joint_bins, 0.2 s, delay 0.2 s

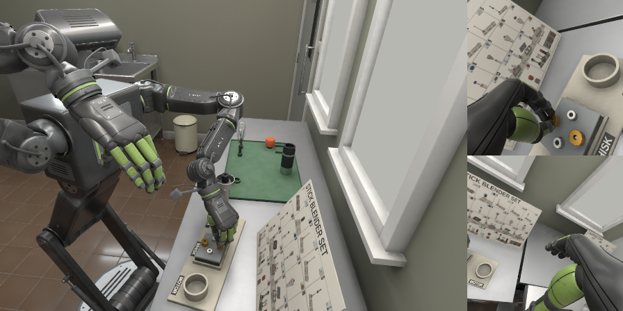R joints 2 137 28 116 120 -62 44, 392 -245 443, 0 0 -100, 100 0 0, 96, tips 15 -12 123, 21 106 124, 4 106 125, -13 107 122, -28 104 102. L joints 90 19 -111 107 44 -60 82, 463 -22 77, 0 1 -100, -91 41 1, 3, tips 15 -38 124, 24 -56 126, 7 -56 126, -9 -40 66, -21 -39 60. Torso joints 445. Base. Camera 709 -551 721, -32 80 -51, 92 39 3

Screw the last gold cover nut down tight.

128 128 128 128 128 128 128 255 128 128 128 128 128 128 128 128 128 128 128 128 128 128 128 127 128 128 129 126 127 130 10 128 128 128 128 128 127 128 132 126 128 128 128 128 128 128 128 128 128 128
